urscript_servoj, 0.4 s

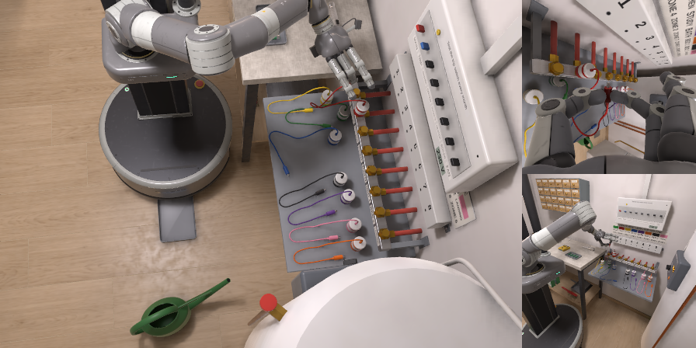R joints -34 55 76 111 97 -100 -12, 257 629 258, 66 47 -58, 67 -2 75, 6, tips 0 -17 158, 30 94 177, 0 12 162, -30 95 177. Torso joints 736. Base. Camera 955 190 1597, -30 9 -95, 11 99 6
servoj([-0.5915, 0.9587, 1.3228, 1.9401, 1.7007, -1.7536, -0.2021])
rq_move(246)
set_thumb([0.000, -0.017, 0.158])
set_index([0.030, 0.094, 0.177])
set_middle([0.000, 0.012, 0.162])
set_ring([-0.030, 0.095, 0.177])
set_torso([0.736])
set_base([0.000, 0.000, 0.0000])

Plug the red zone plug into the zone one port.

servoj([-0.7008, 0.9176, 1.2057, 1.7043, 2.1288, -1.8848, 0.0160])
rq_move(255)
set_thumb([0.000, 0.004, 0.143])
set_middle([0.000, -0.019, 0.138])
set_ring([-0.030, 0.094, 0.177])
set_base([0.000, 0.000, -0.0001])
